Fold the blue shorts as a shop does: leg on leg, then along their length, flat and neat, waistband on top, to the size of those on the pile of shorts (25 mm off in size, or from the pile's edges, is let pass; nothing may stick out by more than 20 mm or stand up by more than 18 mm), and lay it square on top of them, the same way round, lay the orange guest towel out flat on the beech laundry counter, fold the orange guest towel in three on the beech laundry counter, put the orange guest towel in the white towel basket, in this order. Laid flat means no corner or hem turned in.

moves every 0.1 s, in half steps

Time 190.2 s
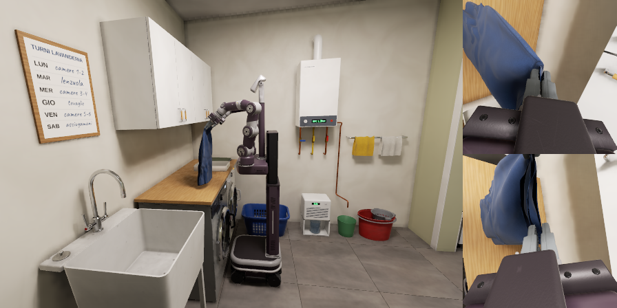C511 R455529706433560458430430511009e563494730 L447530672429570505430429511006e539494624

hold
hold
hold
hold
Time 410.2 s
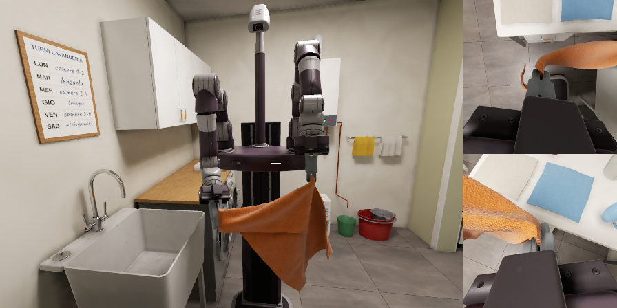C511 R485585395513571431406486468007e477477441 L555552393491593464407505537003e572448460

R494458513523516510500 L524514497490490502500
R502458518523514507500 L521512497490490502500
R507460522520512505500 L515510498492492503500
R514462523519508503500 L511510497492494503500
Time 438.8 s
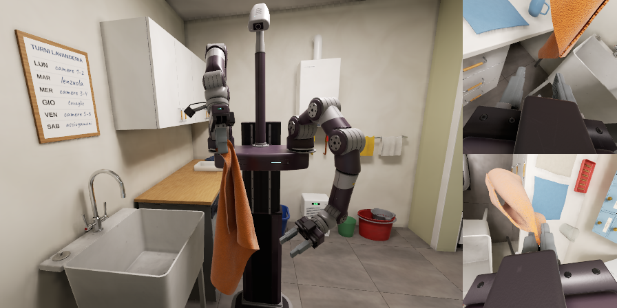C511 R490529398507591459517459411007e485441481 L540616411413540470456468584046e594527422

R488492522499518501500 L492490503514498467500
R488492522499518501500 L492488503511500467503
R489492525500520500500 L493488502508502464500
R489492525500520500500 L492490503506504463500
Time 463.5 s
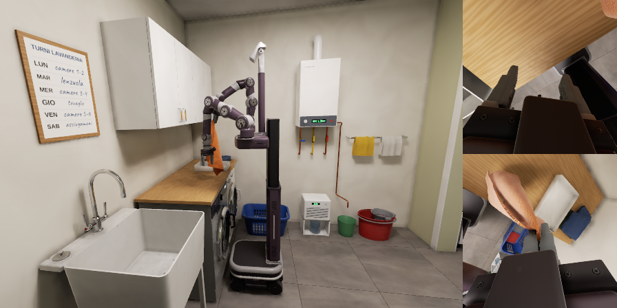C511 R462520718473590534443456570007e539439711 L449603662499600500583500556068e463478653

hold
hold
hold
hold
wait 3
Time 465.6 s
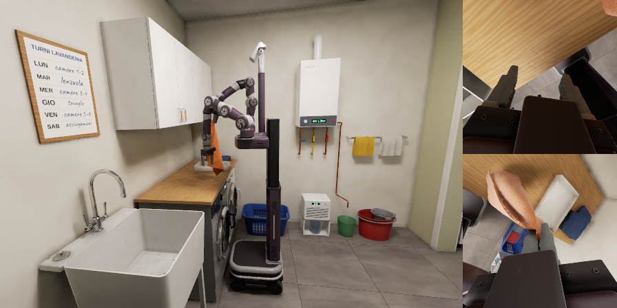C511 R462520718473590534443456570007e539439711 L449603662499600500583500556068e463478653

hold
hold
hold
hold
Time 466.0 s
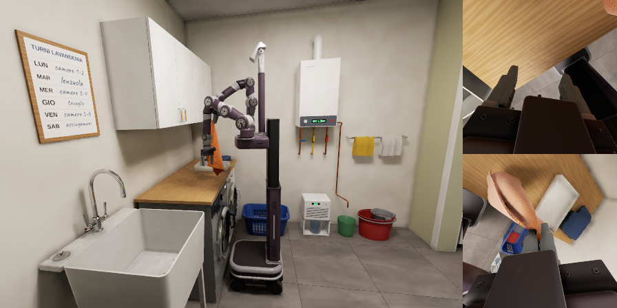C511 R462520718473590534443456570007e539439711 L449603662499600500583500556068e463478653

hold
hold
hold
hold
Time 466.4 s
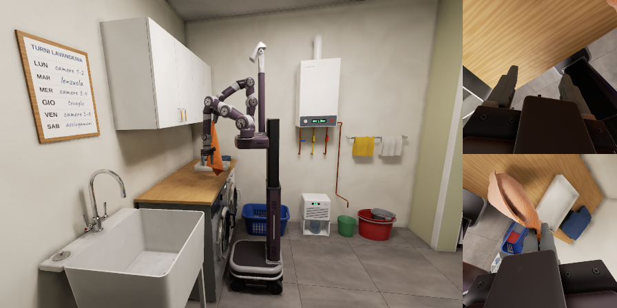C511 R462520718473590534443456570007e539439711 L449603662499600500583500556068e463478653

hold
hold
hold
hold
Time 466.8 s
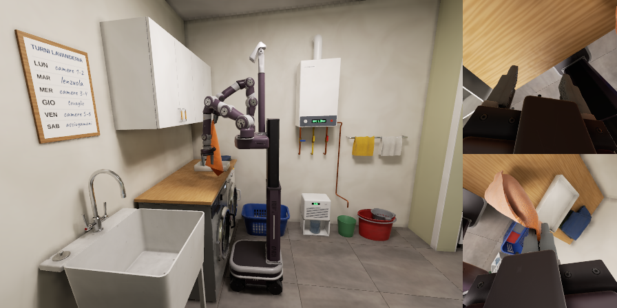C511 R462520718473590534443456570007e539439711 L449603662499600500583500556068e463478653

hold
hold
hold
hold
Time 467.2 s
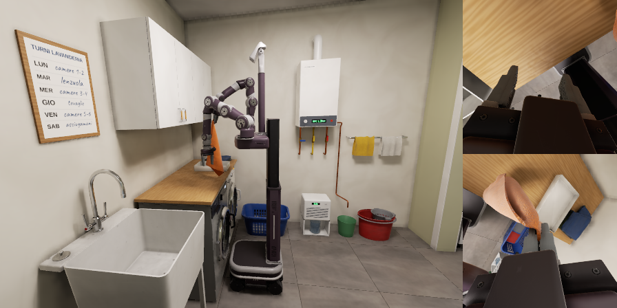C511 R462520718473590534443456570007e539439711 L449603662499600500583500556068e463478653

hold
hold
hold
hold
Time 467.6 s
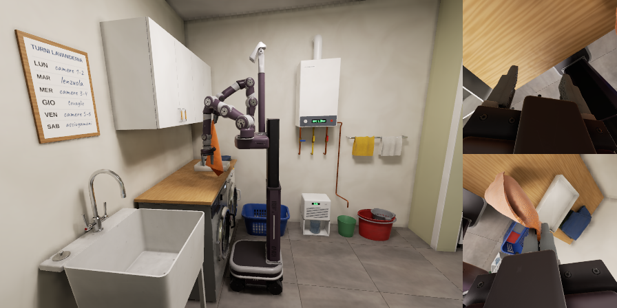C511 R462520718473590534443456570007e539439711 L449603662499600500583500556068e463478653

hold
hold
hold
hold
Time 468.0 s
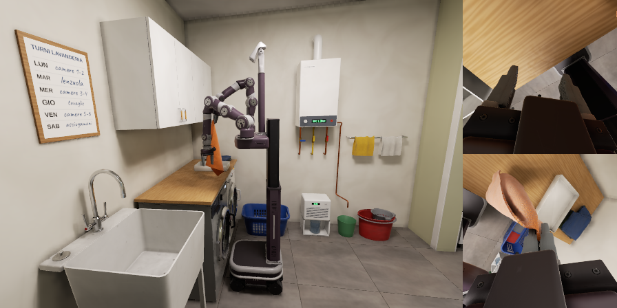C511 R462520718473590534443456570007e539439711 L449603662499600500583500556068e463478653

hold
hold
hold
hold
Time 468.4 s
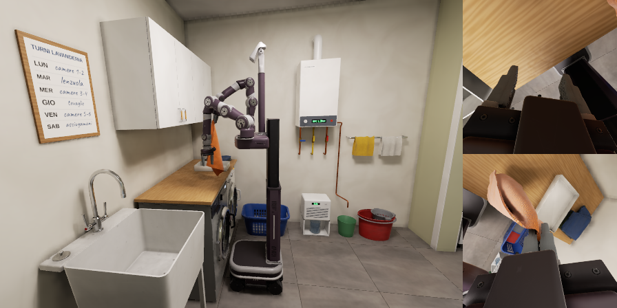C511 R462520718473590534443456570007e539439711 L449603662499600500583500556068e463478653

hold
hold
hold
hold
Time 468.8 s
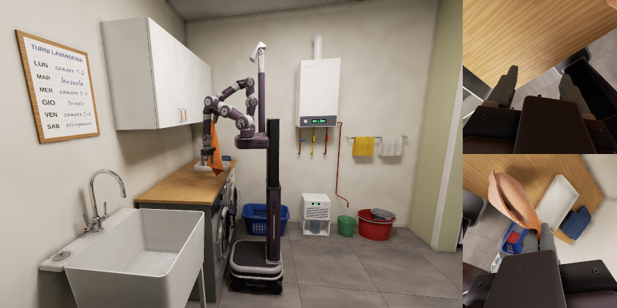C511 R462520718473590534443456570007e539439711 L449603662499600500583500556068e463478653

hold
hold
hold
hold
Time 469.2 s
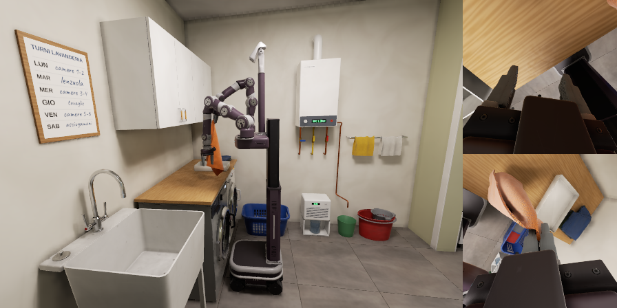C511 R462520718473590534443456570007e539439711 L449603662499600500583500556068e463478653

hold
hold
hold
hold
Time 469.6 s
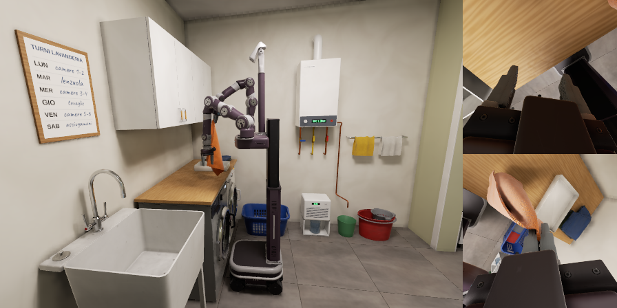C511 R462520718473590534443456570007e539439711 L449603662499600500583500556068e463478653

hold
hold
hold
hold
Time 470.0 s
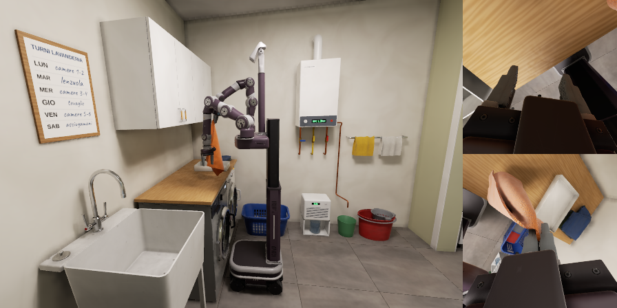C511 R462520718473590534443456570007e539439711 L449603662499600500583500556068e463478653

hold
hold
hold
hold
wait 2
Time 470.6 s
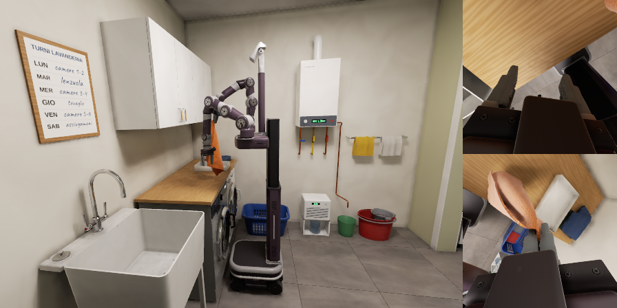C511 R462520718473590534443456570007e539439711 L449603662499600500583500556068e463478653

hold
hold
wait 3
R500506500e500512500
R497516500e493512499
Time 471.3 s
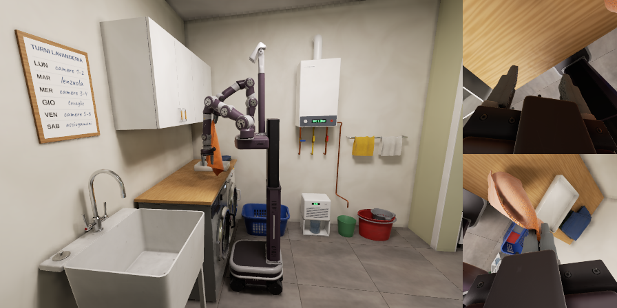C511 R462522718473590534443456570007e539440711 L449604662499600500583500556068e463478653

R494522500e484504497
R493524502e477494496
R490530502e470494495 Le500500500
R489532503
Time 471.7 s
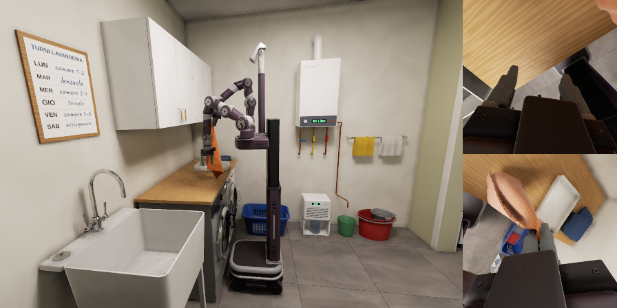C511 R459528719473590534443456570007e535440710 L449603662499600500583500556068e463478652

R485534505
R481534507
R474538509501500501500
R468542512
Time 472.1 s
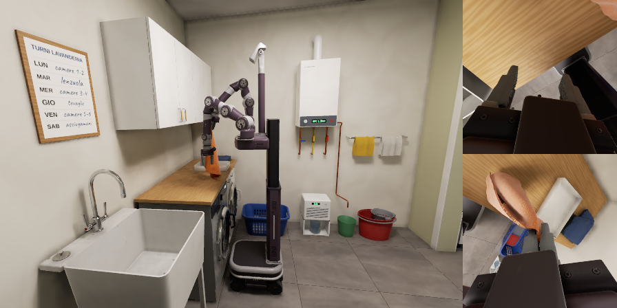C511 R454536721473590535443456570007e526441708 L449603662499600500583500556068e464478652

R461546514502498504500
R457548515
R454550515
R451552518501500501500
